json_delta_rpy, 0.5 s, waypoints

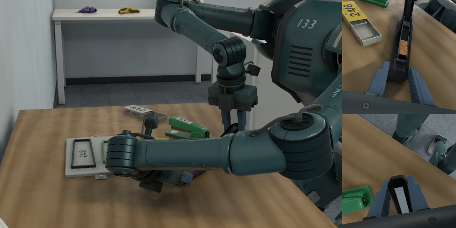R 230 -57 44, -16 -15 -98, -71 70 1, 28. L 412 130 16, -60 -62 -51, -72 70 1, 33. Base. Camera 613 1060 445, -18 -94 -29, -98 19 1

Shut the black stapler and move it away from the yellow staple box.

{"right": {"position": {"x": 58.3, "y": 59.5, "z": 95.7}, "rotation": {"roll": -9.5, "pitch": 9.0, "yaw": -0.6}, "grip": 0.22}, "left": {"position": {"x": -0.9, "y": -0.5, "z": 0.4}, "rotation": {"roll": 0.0, "pitch": 0.0, "yaw": -0.2}, "grip": 0.18}, "base": {"forward": -0.2, "left": 0.0, "turn_left": 0.0}}
